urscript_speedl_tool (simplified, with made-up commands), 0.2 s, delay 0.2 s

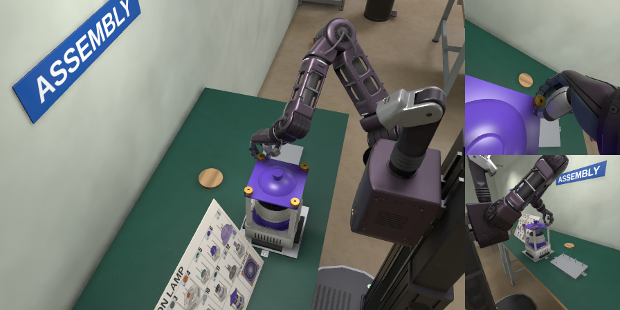R 56 871 773, 1 100 -1, -77 1 64, 18, tips 12 23 104, 20 54 105, 5 54 105, -8 34 48, -18 33 44. Base. Camera 1124, -3 74 67, 100 3 0

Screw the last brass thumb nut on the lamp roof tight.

speedl(in_tool([-0.003, 0.002, 0.000, -0.01, 0.02, 2.10]), a=5)
rq_move(245)
set_thumb([0.000, 0.000, 0.000])
set_index([0.000, 0.000, 0.000])
set_middle([0.000, 0.000, 0.000])
set_ring([0.000, 0.000, 0.000])
set_little([0.000, 0.000, 0.000])
set_base([0.000, 0.000, 0.00])
